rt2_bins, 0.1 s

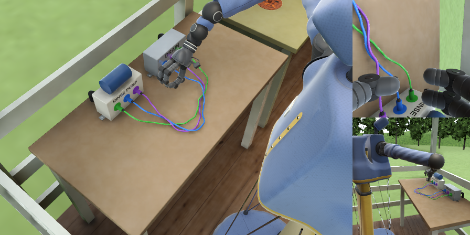R 638 -236 191, 26 74 -62, 30 55 78, 28, tips 0 -26 159, 15 25 160, -15 25 160. Base. Camera 242 643 1274, 22 -55 -81, -93 -37 0

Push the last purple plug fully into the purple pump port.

1 128 128 128 128 128 128 207 128 128 128 128 128 128 128 128 128 128 128 128
